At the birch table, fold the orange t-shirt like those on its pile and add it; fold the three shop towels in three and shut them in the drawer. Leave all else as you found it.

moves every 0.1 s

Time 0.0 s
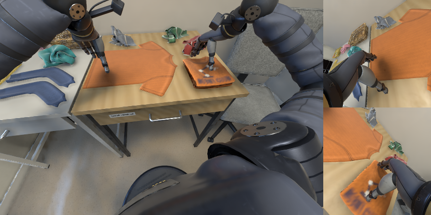C553 R541566361500600500454500589096t515488623i521606624m504606625r487607622l472604602e615557307 L443560350500600500546500411096t515512623i521394624m504394625r487393622l472396602e398539276 E473553

hold
R500498500 L500498500
R500494500e500494500 L500494500e500494500
R500488500e500487499 L500488500e500488500
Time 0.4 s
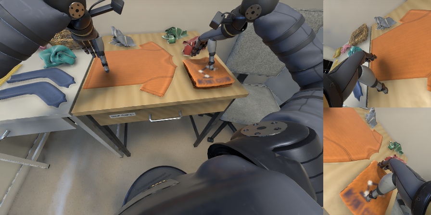C554 R541566361500600500454500589096t515488623i521606624m504606625r487607622l472604602e615557307 L443560350500600500546500411096t515512623i521394624m504394625r487393622l472396602e398540276 E473553

R500482499e500482500 L500482499e500482500
R499478499e498482502 L500478499e500480500
R500474500e497480504 L500474500e501477500
R500476501e498480502 L500477500e501478500
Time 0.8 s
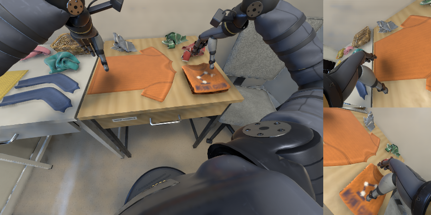C553 R541564361500600500454500589096t515488623i521606624m504606625r487607622l472604602e615558308 L443558350500600500545500411096t515512623i521394624m504394625r487393622l472396602e398539276 E473553

R500480500e500481501 L500480500e500480500
R499483500e500481500 L500482500e500482500
R499483500e500482499 L500483500e500483500
R500481500e500481499 L500482500e499481500
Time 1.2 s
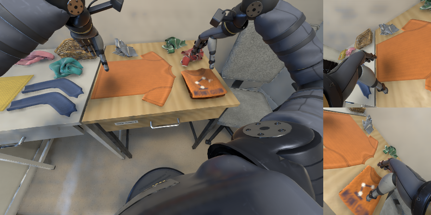C553 R541564361500600500454500589096t515488623i521606624m504606625r487607622l472604602e614558308 L443559350500600500545500411096t515512623i521394624m504394625r487393622l472396602e398539276 E473553

R500478500e500479500 L500478500e500478500
R500477500e500478500 L499478499e500478500
R500479499e500479500 L499479499e500479500
R500480500e500480500 L500480500e500480500
